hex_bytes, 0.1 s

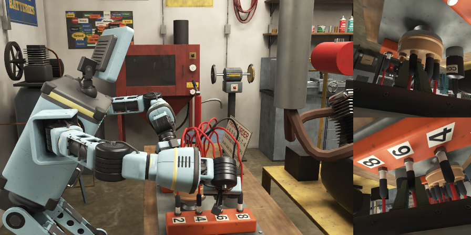R 139 484 970, 6 69 72, -100 1 7, 14. L 6 463 1147, 32 68 -66, 90 0 43, 14. Base. Camera 1407, 0 22 98, 100 1 0

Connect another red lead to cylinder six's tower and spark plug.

820801825800800800FF082A800824800800800FFF800800800
